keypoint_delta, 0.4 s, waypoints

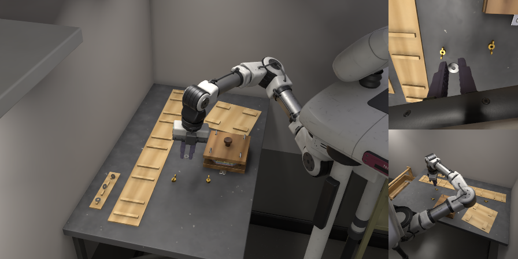R -16 876 1036, -13 99 0, 99 13 3, 17. Base. Camera 987, 1 60 80, 100 -1 0

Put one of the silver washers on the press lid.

R640502545508500491498499499
